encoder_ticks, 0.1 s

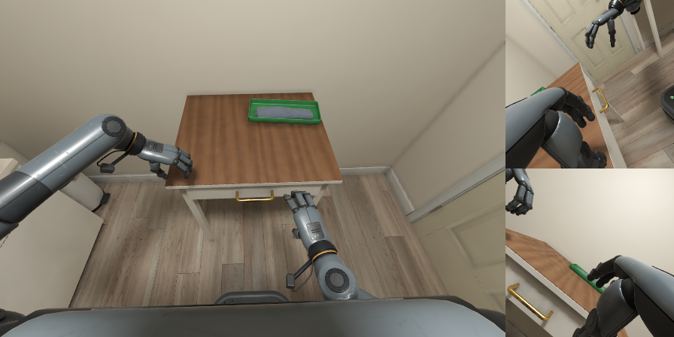R joints -27 53 -46 125 -79 -42 107, 365 -127 876, 60 10 -79, 78 12 61, 90, tips 16 -7 124, 28 100 125, 6 100 124, -17 100 121. L joints 20 64 -27 108 99 -68 -57, 498 234 902, 1 -5 -100, -9 99 -5, 50, tips 17 -14 123, 27 -80 125, 6 -80 124, -16 -80 121. Torso joints 695. Base. Head -2 54. Camera 123 -2 1440, 59 -2 -81, -3 -100 0
1743,2649,1521,3472,1144,1575,3264,90,16,-7,124,28,100,125,6,100,124,-17,100,121,2280,2780,1746,3272,3176,1273,1396,50,17,-14,123,27,-80,125,6,-80,124,-16,-80,121,695,0,0,2048,2029,2662

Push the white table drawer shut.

done
